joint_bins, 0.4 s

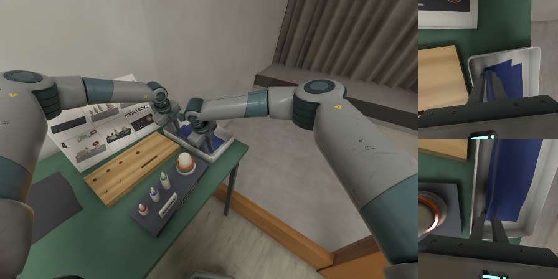R joints 94 0 -107 83 81 -79 26, 644 74 24, 23 -14 -96, 83 -50 26, 19. L joints 98 38 -115 82 -85 56 -77, 750 256 27, 23 -13 -96, 83 -49 26, 20. Torso joints 687. Base. Head 7 43. Camera 139 12 567, 72 9 -68, 12 -99 0

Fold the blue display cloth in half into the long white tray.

131 128 131 131 131 125 129 39 132 130 129 132 129 131 129 41 128 128 128 128 128 128
